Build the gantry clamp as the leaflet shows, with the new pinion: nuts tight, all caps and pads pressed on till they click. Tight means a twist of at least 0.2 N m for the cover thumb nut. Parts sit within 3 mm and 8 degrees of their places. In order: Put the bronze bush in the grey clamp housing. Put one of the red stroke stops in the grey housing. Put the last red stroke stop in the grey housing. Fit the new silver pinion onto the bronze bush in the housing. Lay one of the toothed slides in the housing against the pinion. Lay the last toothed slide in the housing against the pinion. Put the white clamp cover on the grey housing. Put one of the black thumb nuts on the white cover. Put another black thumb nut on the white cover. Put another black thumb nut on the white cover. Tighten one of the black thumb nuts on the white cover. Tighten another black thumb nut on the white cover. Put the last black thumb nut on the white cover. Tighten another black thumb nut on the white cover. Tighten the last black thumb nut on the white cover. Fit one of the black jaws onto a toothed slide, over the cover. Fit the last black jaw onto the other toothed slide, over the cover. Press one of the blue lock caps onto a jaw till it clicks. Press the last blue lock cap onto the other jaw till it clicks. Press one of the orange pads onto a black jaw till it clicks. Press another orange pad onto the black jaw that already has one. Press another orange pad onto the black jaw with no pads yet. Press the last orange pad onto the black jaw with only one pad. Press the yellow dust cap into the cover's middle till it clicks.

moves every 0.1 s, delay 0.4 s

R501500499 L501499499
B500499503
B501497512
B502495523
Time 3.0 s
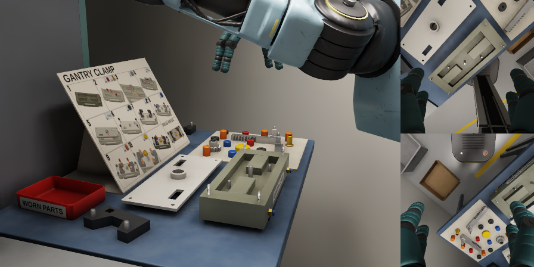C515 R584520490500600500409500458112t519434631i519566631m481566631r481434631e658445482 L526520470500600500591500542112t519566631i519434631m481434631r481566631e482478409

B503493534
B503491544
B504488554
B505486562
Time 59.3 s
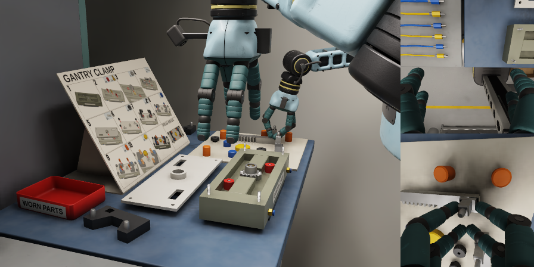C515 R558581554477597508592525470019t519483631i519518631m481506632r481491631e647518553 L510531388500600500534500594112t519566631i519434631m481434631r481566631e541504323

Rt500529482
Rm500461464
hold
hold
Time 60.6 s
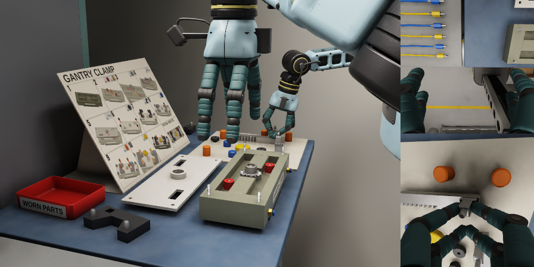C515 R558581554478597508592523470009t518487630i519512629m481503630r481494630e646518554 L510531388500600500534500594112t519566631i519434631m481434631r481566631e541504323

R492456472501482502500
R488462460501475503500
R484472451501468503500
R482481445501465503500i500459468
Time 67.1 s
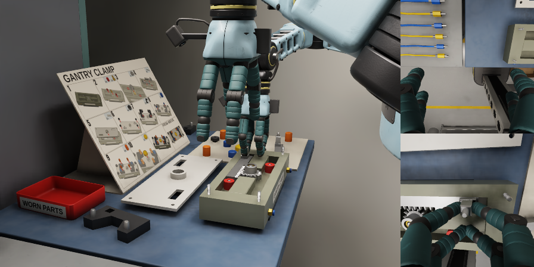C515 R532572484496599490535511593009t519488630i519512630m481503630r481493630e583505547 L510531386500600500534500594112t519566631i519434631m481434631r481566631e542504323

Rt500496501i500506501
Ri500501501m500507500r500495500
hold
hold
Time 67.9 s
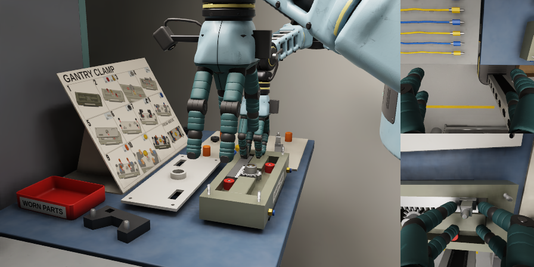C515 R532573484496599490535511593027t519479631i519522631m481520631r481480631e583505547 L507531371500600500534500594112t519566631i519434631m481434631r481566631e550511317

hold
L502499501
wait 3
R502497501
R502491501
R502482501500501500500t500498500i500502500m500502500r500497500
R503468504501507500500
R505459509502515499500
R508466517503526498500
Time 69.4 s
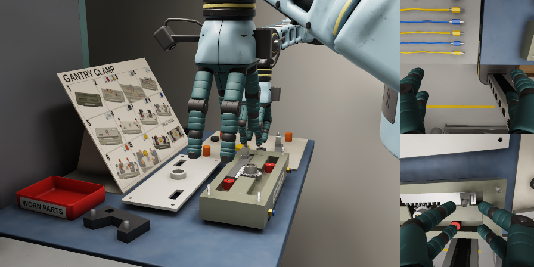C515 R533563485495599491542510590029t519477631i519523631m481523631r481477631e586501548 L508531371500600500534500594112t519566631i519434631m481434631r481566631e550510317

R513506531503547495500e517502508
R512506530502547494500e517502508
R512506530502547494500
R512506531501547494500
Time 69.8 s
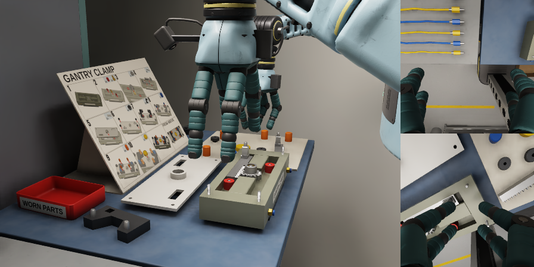C515 R536559494496600497579505562030t519477631i519523631m481523631r481477631e592499550 L508531371500600500534500594112t519566631i519434631m481434631r481566631e550511317

R512506531500546494500
R512506531499546495500
R512506531498546495500
R513506531498547495500
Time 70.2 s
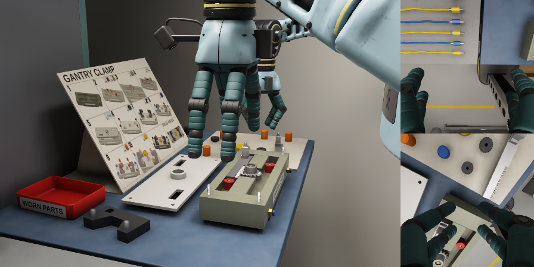C515 R540561503501600500599499517030t519477631i519523631m481523631r481477631e598499553 L508531371500600500534500594112t519566631i519434631m481434631r481566631e550510317

R513507531497547495500
R513507531496547495500
R513506531496546496500
R513506531495546497500
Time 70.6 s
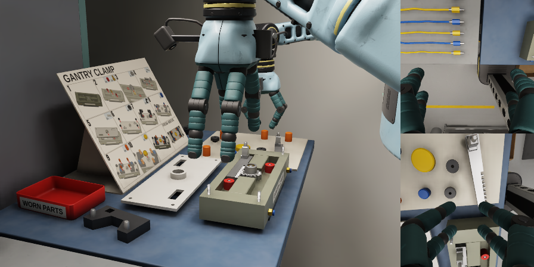C515 R544563515507600496589491456030t519477631i519523631m481523631r481477631e606502556 L508531371500600500534500594112t519566631i519434631m481434631r481566631e550510317

R513506531495546498500
R512506530495545499500
R512506528496541499500
R509509520497531500500
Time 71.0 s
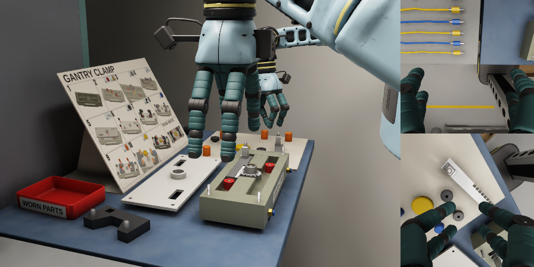C515 R548566526508599486551484415030t519477631i519523631m481523631r481477631e616507558 L508531371500600500534500594112t519566631i519434631m481434631r481566631e550510317

R506512512498519500500
R504509506499509500500
R502505502500504500500
hold
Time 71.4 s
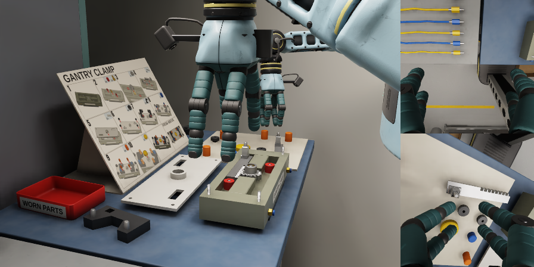C515 R552568536500597478500478403030t519477631i519523631m481523631r481477631e628512558 L508531371500600500534500594112t519566631i519434631m481434631r481566631e550510317

hold
hold
R501504500
R501510499
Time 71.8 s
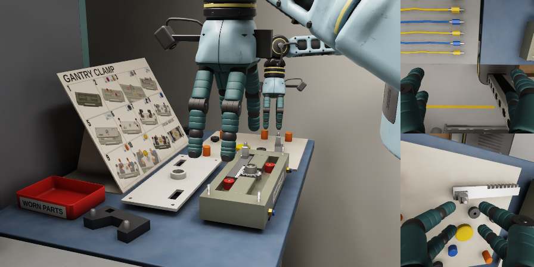C515 R554571540496597476483476405030t519477631i519523631m481523631r481477631e632513558 L508531371500600500534500594112t519566631i519434631m481434631r481566631e550510317

R501517499
R500521499
R501521500
R501517500
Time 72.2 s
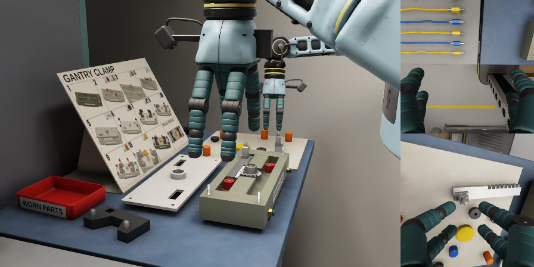C515 R554571540496597476482476405030t519477631i519523631m481523631r481477631e632514558 L508531371500600500534500594112t519566631i519434631m481434631r481566631e550510317

R501510500
hold
R501501500
Rt500505500i500495500m500496500r500504500
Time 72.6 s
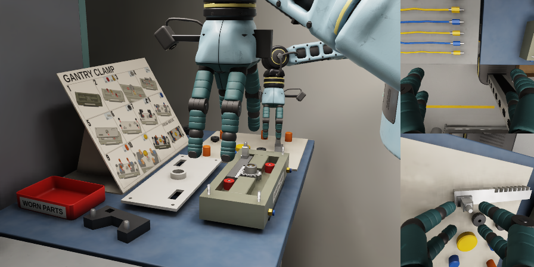C515 R554579539496597476483476404030t519477631i519523631m481523631r481477631e631514558 L508531371500600500534500594112t519566631i519434631m481434631r481566631e550510317

hold
Rt500505500m500496500r500504500
Rt500505500i500495500m500496500r500504500
Rt500505500i500495500m500496500r500504500
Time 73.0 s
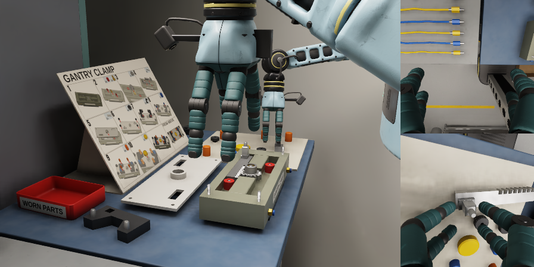C515 R554581540496597476483476405030t519477631i519523631m481523631r481477631e631514558 L508531371500600500534500594112t519566631i519434631m481434631r481566631e550510317

Rt500505500m500496500r500504500
Rt499500500i500501500m500496500r500504500
Rm500496501r500504501
Rm500496500r500504500
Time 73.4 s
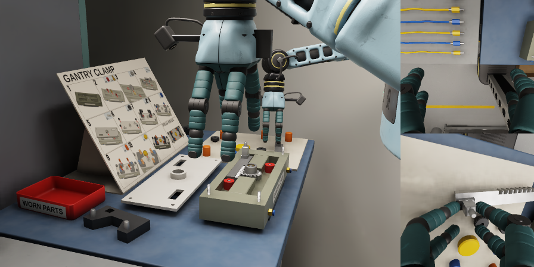C515 R554581540496597476483476404017t519484631i519517631m481518631r481482631e631514558 L508531371500600500534500594112t519566631i519434631m481434631r481566631e550510317

Ri500499500m500495500r500505500
Ri500499500m500495500r500505500
Rm500495500r500505500
Rm500495500r500505500
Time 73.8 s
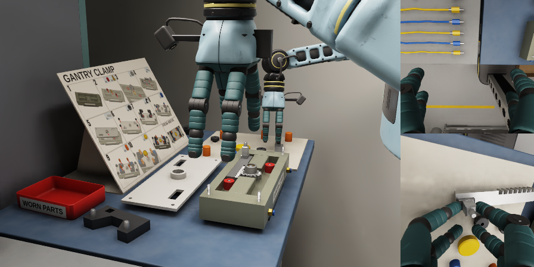C515 R554581540496597476483476404017t518485631i519518631m481514631r481486631e631514558 L508531371500600500534500594112t519566631i519434631m481434631r481566631e550510317

Rm500495500r500505500
Rt500506498i500491497m500492497r500507497
Rm500493496r500507496
Rt500507498i500490497m500492496r500508496
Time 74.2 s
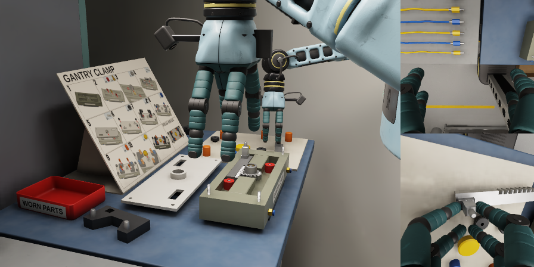C515 R554581540496597476483476404017t518484631i519517631m481508631r481491631e631514558 L508531371500600500534500594112t519566631i519434631m481434631r481566631e550510317

Rt500505498i500489496m500491495r500509495
Rt500506498i500488496m500490495r500510495
Rt500507498i500487495m500489495r500511495
Rt500507497i500486494m500488494r500512494
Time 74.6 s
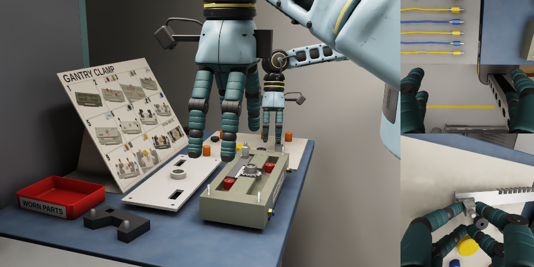C515 R554581539496597477483476404011t518488630i519515631m481506631r481494631e631514558 L508531371500600500534500594112t519566631i519434631m481434631r481566631e550510317

Rt500508497i500484494m500487493r500513493
Rt500509496i500483493m500485492r500515492
Rt500510496i500482492m500484492r500516492
Ri500481491m500483491r500517491
Rt500511495i500480491m500482490r500518490
Rt500512495i500478490m500481489r500519489
hold
Rt500514494i500476488m500479487r500521488
Ri500475488m500478487r500522487
Rt500515493i500474487m500477486r500523486
Rt500516493i500473486m500476485r500524485
Rt500517492i500472485m500475484r500525484
Rt500517491i500471484m500474483r500526483
Rt500518491i500470483m500473482r500527482
Rt500519490i500469482m500472481r500528481
Ri500468481m500471480r500529480
Rt500520489i500467480m500470479r500530479
Rt500521489i500466479m500470478r500531478
Rt500522488i500465478m500469477r500532477
Ri500464477m500468476r500532476
R501498499t500523487i500463476m500467475r500533475
R501491499499501500500i500462475m500466474r500534474
R500480498498500500500t500524486i500462474m500465472r500535473
R499464494498496500500t501525485i500461472m500465471r500535471
R499454487499490500500t501526485i500460471m500464470r500536470
R496454475499480500500t501526484i500459470m500463469r500537469e484485501
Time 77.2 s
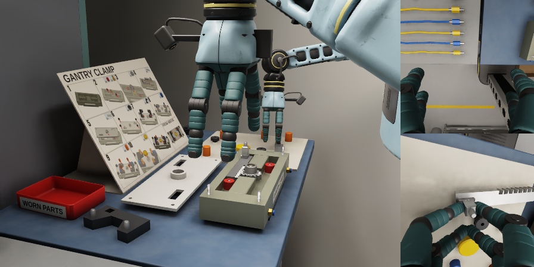C515 R554581540496597477482477404010t518489630i519514631m481504630r481495630e631514558 L508531371500600500534500594112t519566631i519434631m481434631r481566631e550510317

R493462463499470500500t500527483i500459469m500463467r500537468e473482502
R491475453499463500500i500458468m500462467r500538467e463479501
R490485449499460500500t500528482i500457467m500461465r500539466e458480499
R490491448499459500500
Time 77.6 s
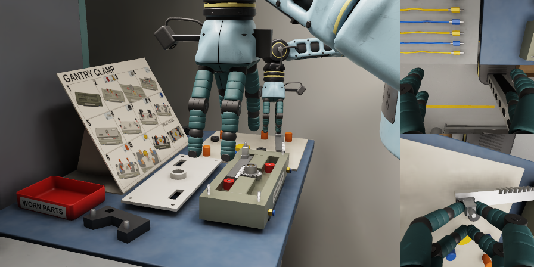C515 R553573539496597476484476404010t518489630i519514631m481504630r481495630e631513558 L508531371500600500534500594112t519566631i519434631m481434631r481566631e550510317

R490493448499459499500
R490494447499458499500
R490493446498458499500
R490494446498458500500
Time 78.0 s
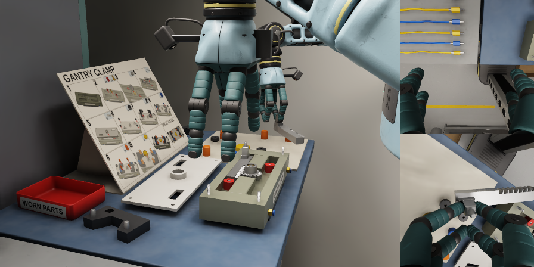C515 R551562526504597477519477405009t518489630i519514631m481504630r481495630e621507558 L508531371500600500534500594112t519566631i519434631m481434631r481566631e550510317

R491493446498458500500e446486475
R491493447499459500500e448486471
R491493447499459499500
R491494447499459499500
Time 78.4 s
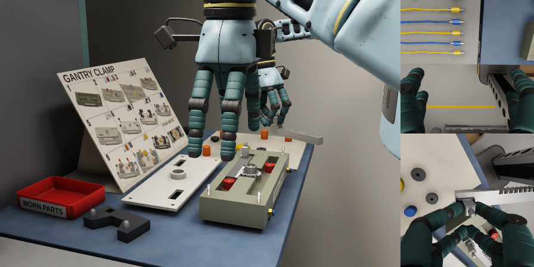C515 R546560506516597483566477429009t519489630i519514631m481504630r481495630e603501555 L508531371500600500534500594112t519566631i519434631m481434631r481566631e550510317

R491494447499458499500
R491493446499458500500
R491493447499458500500
R491493447499459500500
